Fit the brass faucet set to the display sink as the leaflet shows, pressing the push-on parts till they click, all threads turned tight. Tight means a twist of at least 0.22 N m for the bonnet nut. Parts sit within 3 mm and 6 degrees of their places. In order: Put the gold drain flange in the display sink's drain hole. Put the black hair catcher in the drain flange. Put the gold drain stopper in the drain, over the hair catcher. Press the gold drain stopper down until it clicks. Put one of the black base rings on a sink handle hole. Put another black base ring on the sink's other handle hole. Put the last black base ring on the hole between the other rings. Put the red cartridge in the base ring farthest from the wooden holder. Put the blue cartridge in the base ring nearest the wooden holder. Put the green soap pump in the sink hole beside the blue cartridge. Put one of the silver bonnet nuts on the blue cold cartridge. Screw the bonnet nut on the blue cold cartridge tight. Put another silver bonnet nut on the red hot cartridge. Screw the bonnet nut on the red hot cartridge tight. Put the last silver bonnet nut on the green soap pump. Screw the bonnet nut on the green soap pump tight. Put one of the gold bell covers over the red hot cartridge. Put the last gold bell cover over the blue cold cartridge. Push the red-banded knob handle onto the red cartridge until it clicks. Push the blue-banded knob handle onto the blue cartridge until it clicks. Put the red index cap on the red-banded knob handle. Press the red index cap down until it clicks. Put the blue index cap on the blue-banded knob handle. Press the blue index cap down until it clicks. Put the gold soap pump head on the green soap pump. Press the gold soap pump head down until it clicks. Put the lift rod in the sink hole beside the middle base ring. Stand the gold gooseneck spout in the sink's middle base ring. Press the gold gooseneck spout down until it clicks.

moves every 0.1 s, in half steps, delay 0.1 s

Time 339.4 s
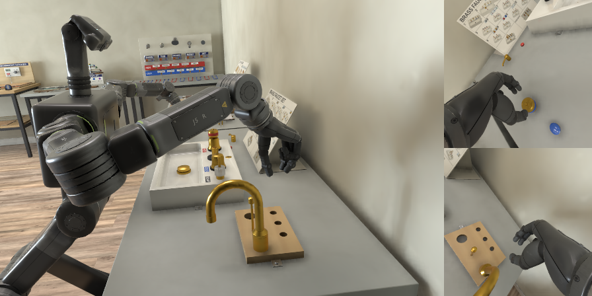C519 R526573420501600500588499548027t515526625i524568626m506568625r490541566l479539560e442545367 L442611669501600499409501542047t515484624i524422625m507422626r490460566l479461559e370550627

L499542503
L500538500
L499530498
L499520498
L499514498
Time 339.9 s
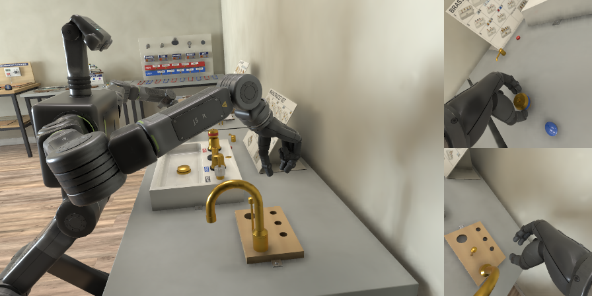C519 R526573420501600500588499548027t515526625i524568626m506568625r490541566l479539560e442545367 L442621669500600500409500542047t515484624i524422625m507422626r490460566l479461559e373552627

hold
hold
hold
L501498497t500495500i500504500m500506499
hold
Li500504500
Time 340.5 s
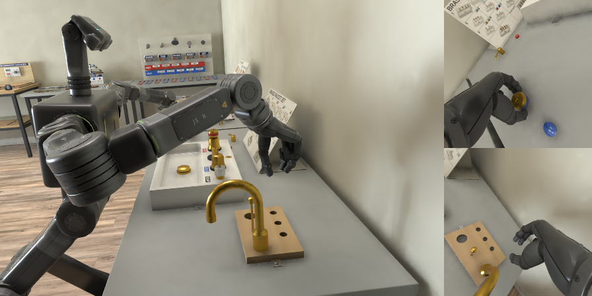C519 R526573420501600500588499548027t515526625i524568626m506568625r490541566l479539560e442545367 L442623669500600500409500542042t515482624i524424625m507425625r490460566l479461559e374552628

Lt500501500i500504500m500504500
Li500504500m500504500
Li500504500m500499500
Li500504500
Li500504500
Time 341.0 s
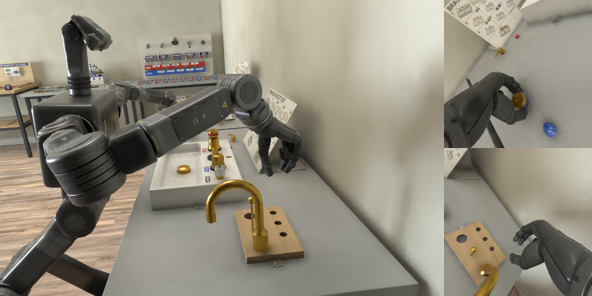C519 R526573420501600500588499548027t515526625i524568626m506568625r490541566l479539560e442545367 L442623669500600500409500542038t515482624i524430625m507428625r490460566l479461559e374552628

Li500499500
Lt501490499i499503499m499505499r500500499l500500499
Lt501484497i499506498m499508498r500500497l500500497
Ll501500497
Lt501485497i499508498m500507498r500500497
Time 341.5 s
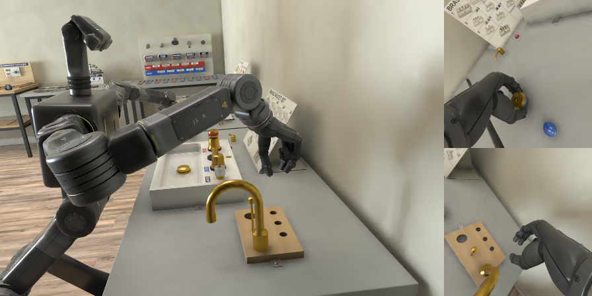C519 R526573420501600500588499548027t515526625i524568626m506568625r490541566l479539560e442545367 L442623669500600500409500542034t515479624i523431625m506429625r490460564l479461558e374552628

Lt501482496i499510498m500508498r500500497l501499498
L502486495t502479495i499511497m500510497l500500498
L500468488r500500497l500500498
L502452467500502500500t502478495i499512497r500500497l500500498
L505446434500506500500l500499498
L507448408500508500500t502475494i498513497m500511497r500499498l500499498
